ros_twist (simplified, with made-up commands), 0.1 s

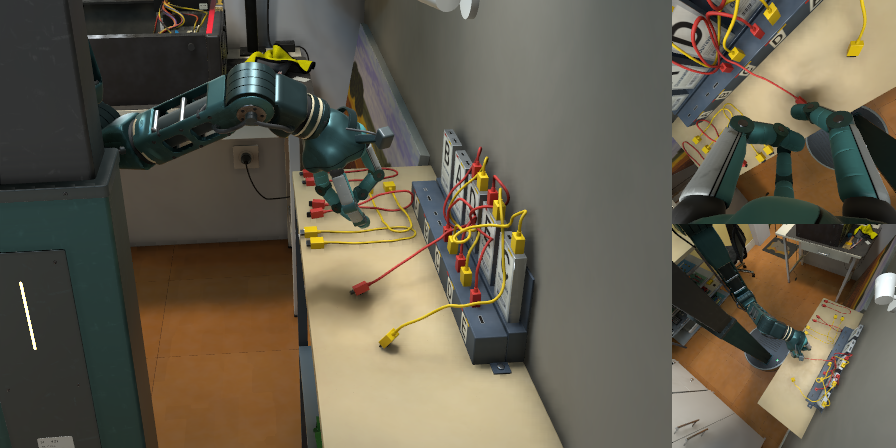R -12 -436 136, -1 -37 -93, -32 88 -35, 20, tips 0 15 120, 16 9 152, -19 11 152. Base. Camera -1049 -283 688, 87 -10 -48, -11 -99 0

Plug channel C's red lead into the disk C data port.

twist: {linear: {x: 0.005, y: -0.042, z: -0.088}, angular: {x: 0.63, y: 0.04, z: -0.24}}
gripper: {position: 0.020}
thumb: {thumb_x: 0.000, thumb_y: 0.000, thumb_z: 0.000}
index: {index_x: 0.000, index_y: 0.000, index_z: 0.000}
middle: {middle_x: 0.000, middle_y: 0.000, middle_z: 0.000}
cmd_vel: {linear: {x: 0.000, y: 0.000}, angular: {z: 0.00}}
